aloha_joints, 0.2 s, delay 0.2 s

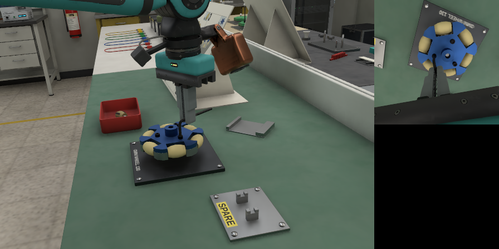R joints -2 9 91 0 80 -12, 748 20 943, 0 0 -100, -24 97 0, 4. Camera 441 -515 1194, 45 80 -40, 85 -52 -6
[-0.029, 0.153, 1.593, 0.003, 1.388, -0.218, 0.04]

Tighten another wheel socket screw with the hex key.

[-0.007, 0.149, 1.598, 0.002, 1.390, 0.445, 0.00]
